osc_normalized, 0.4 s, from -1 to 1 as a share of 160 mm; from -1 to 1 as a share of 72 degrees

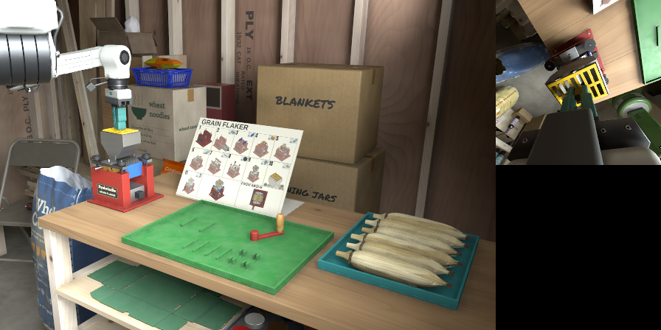R 851 319 262, -1 1 -100, -27 -96 0, 13. Base. Camera -173 -808 544, 82 50 -27, 52 -85 2

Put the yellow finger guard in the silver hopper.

[-0.001, -0.003, -0.095, 0.000, 0.000, 0.000, 0.99, 0.000, 0.000, 0.000]
